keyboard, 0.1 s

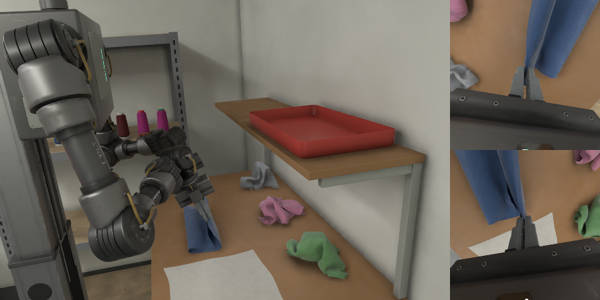R -87 482 884, 34 94 8, 92 -34 20, 3. L -133 482 1106, 33 94 7, -92 34 -20, 6. Base. Camera 592, -2 30 95, 100 7 0

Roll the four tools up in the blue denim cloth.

R> a9 r1 s2 l1 z3 L> a9 r1 s2 l1 x2
